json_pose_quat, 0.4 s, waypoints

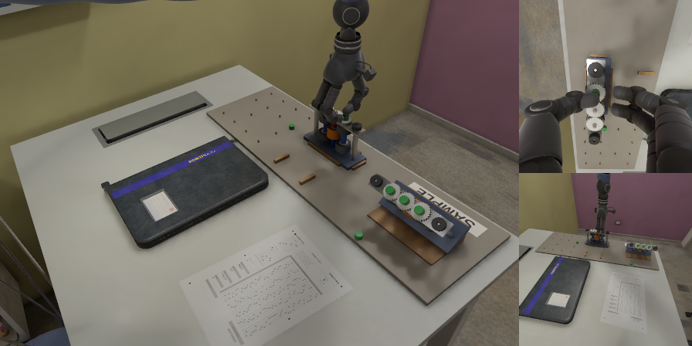R 642 -764 151, -1 1 -100, -76 65 2, 17, tips 0 -21 161, 15 19 160, -15 19 160. Base. Camera -230 -836 705, 72 25 -65, 27 -96 -7
{"arm": {"position": [0.642, -0.764, 0.151], "rotation": [0.004, 0.418, -0.909, -0.009], "gripper": 0.017, "thumb": [0.000, -0.021, 0.161], "index": [0.015, 0.019, 0.160], "middle": [-0.015, 0.019, 0.160]}, "base": [0.000, 0.000, 0.000]}

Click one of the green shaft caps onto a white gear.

{"arm": {"position": [0.658, -0.776, 0.151], "rotation": [0.006, 0.418, -0.908, -0.014], "gripper": 0.022, "thumb": [0.000, -0.024, 0.163], "index": [0.015, 0.018, 0.160], "middle": [-0.015, 0.020, 0.161]}}
